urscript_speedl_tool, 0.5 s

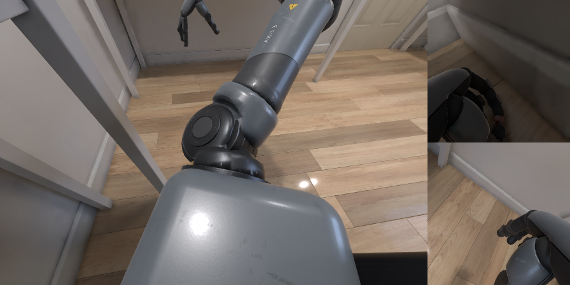R -48 198 635, 27 96 6, -96 28 -3, 96, tips 17 -13 122, 29 106 123, 6 107 125, -18 107 121. L -349 750 -831, -32 94 12, 10 -9 99, 3, tips 17 -31 107, 25 -57 109, 6 -44 70, -13 -41 62. Base. Head -77 53. Camera 759, 0 80 61, 100 0 0

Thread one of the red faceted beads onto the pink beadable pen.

speedl(in_tool([0.000, 0.000, 0.000, 0.00, 0.00, 0.00]), a=5) # right
rq_move(0) # right
set_thumb([0.000, 0.000, 0.000]) # right
set_index([0.000, 0.000, 0.000]) # right
set_middle([0.000, 0.000, 0.000]) # right
set_ring([0.000, 0.000, 0.000]) # right
speedl(in_tool([-0.017, 0.040, -0.030, -0.14, -0.12, -0.04]), a=5) # left
rq_move(255) # left
set_thumb([0.000, 0.000, 0.000]) # left
set_index([0.000, 0.000, 0.000]) # left
set_middle([0.000, 0.000, 0.000]) # left
set_ring([0.000, 0.000, 0.000]) # left
set_base([0.000, 0.000, 0.000])
set_head([0.00, 0.00])
